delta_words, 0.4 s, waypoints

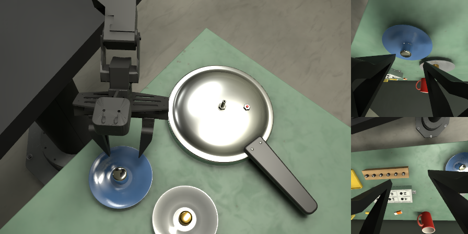R -246 449 24, -3 100 -5, 50 6 86, 66. L -67 578 186, -2 80 -60, 100 -1 -4, 51. Camera 649, 4 92 40, 100 -4 0

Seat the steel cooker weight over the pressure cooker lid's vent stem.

R right 0 L left 10 down 38 near 27 cw 1
